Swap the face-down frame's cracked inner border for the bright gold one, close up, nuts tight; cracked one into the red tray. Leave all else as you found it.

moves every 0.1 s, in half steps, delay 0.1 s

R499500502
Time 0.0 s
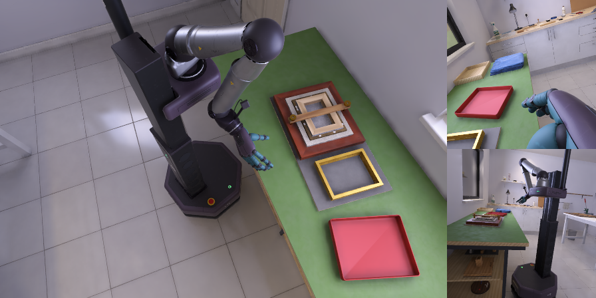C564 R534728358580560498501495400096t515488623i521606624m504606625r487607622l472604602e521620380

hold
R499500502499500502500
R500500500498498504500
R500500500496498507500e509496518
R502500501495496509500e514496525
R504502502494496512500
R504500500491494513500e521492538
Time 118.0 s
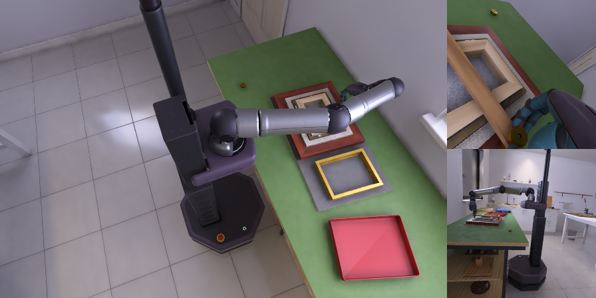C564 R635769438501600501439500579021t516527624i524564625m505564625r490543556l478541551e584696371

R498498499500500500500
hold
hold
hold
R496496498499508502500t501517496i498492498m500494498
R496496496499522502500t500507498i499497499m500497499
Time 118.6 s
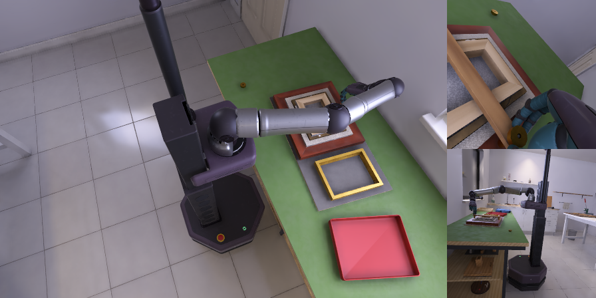C564 R635769438501600501439500579022t516527624i525564625m507564625r490543556l478541551e584696371

R496496496499558502500t500499500i500501500m500501500
R497496496499594502500t501497500i500503500m500503500
R497496496499618502500t502496500i500505500m500505500
R497498496500630500500t501495500i500507500m500507500r500499504l500499502
R497500496500632500500t500497500l500498505
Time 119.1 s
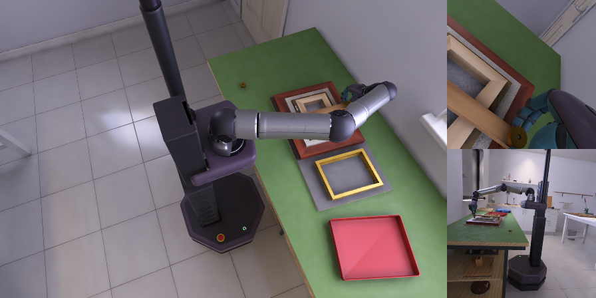C564 R635769439500600499489501599030t516522624i524567625m507568625r490543556l478541551e581682355

R497502496501630498500t499500500r500498507
R498500495503620499500i499501500
R499498493501610498500r499500503l501500502
R502496492501602498500r500500502
R503494495499596497500t502501500r500500502l500500502
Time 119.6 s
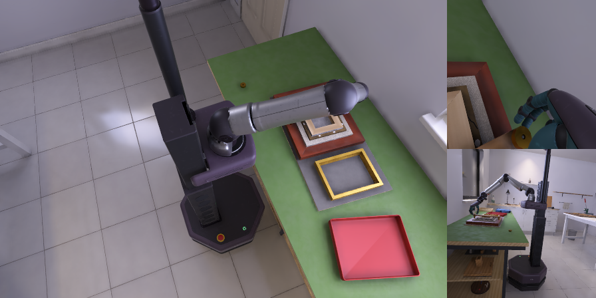C564 R634770438498600499569502572036t512521624i524572625m507572625r490541563l479539557e571653379

R504492497500592496500t505501500r500500502l500500502
R504492497500592496500t509501501r500500502
R502490501500596496500t511500501e378534714
R502490505500600496500t513499501e375566699
R502490510500608496500t516498501l500500501
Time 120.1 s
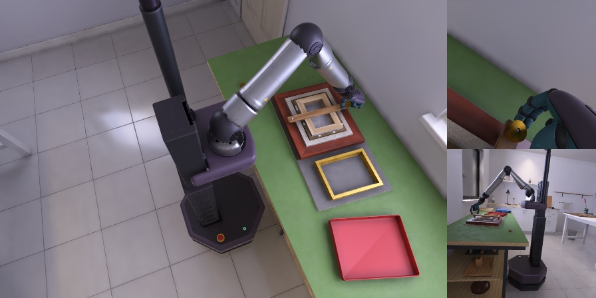C564 R635770436498600500599502512033t506524623i523572625m507572625r490541566l478539559e549653422

R502488514500618496500t517497501
R500488518500626496500t518497501
R498492517497630496500t516495501
R501494503497634496500
R501496498496634498500t501500500
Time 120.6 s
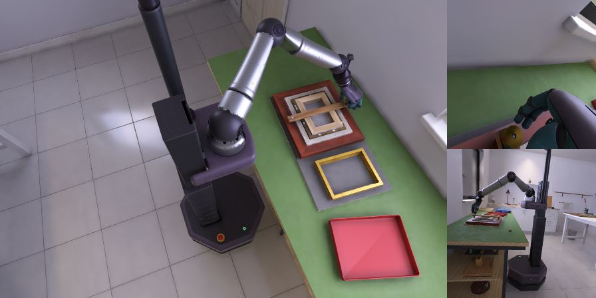C564 R635769439499600501573501431037t525520624i523572625m507572625r490541566l478539560e536678444

R500496496498626499500t493501500
R497496496498616499500t490502500
R497496496500602500500t491502500
R498496495499570502500t494502500
R499496493499538502500t496503500
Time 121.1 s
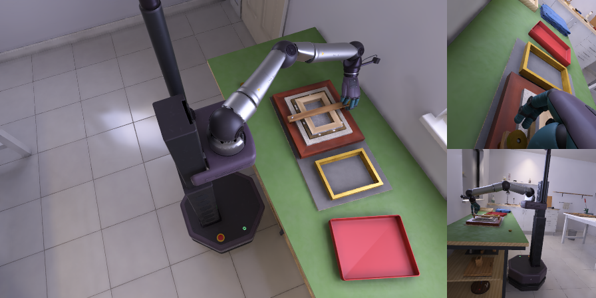C564 R635769439501600500495500400037t516520625i523572625m507572625r490541566l478539560e555695433

hold
Rt499504499
Rt500505499
hold
Rt502503500i500495500m500495500
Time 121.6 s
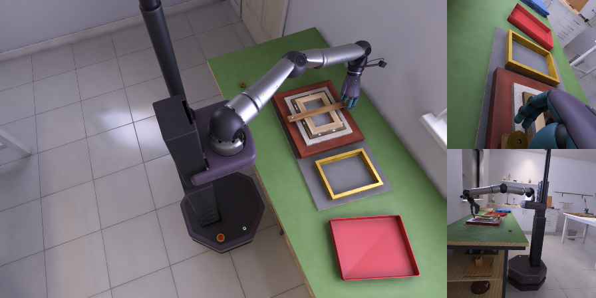C564 R635769439500600500485500401038t513519625i523572625m507572625r490541566l478539560e558697431

Rt502502500
Ri500495500m500495500
Ri500495500m500494500
Ri500495500m500495500
Ri500495500m500494500
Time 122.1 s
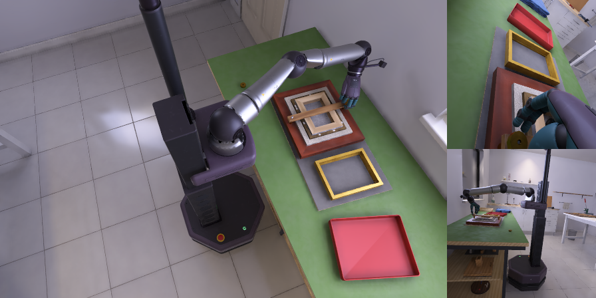C564 R635769438500600500485500401030t514518625i524564625m507564626r490541566l478539560e558697431

Ri500495500m500494500
Ri500495500m500494500
Ri500495500m500494500
Ri500495500m500499499
Ri500495500
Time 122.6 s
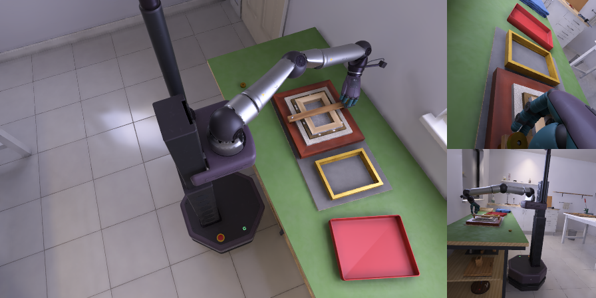C564 R635769438500600500485500401025t514518625i524557626m507558626r490541566l478539560e558697431

Ri500494500
Rt501508499i500499499m499496499
R497498496t501512498i499497498m499494498r500500498l501500498
Rt502514498m499494498r500500497
Ri499496498l501500497
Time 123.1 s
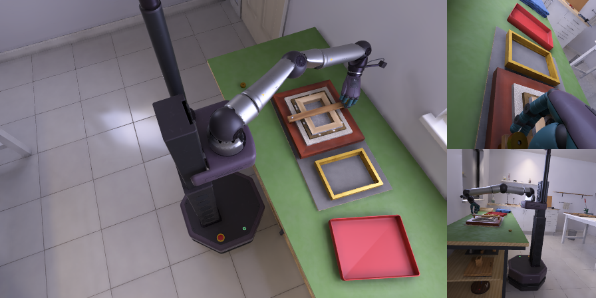C564 R635769438500600500485500401023t514519625i524555625m506558626r490541565l479539558e558697431

R497498496500482500500t501513498m500494498r500500497
R497498496500450500500t501514497i499495498r500500497l501500497
R497498496501420498500t501514498i499496499r500500497
R497498496501396498500t500513498r500500497l500500498
R497498496501380498500t499514497r500500497l500500498
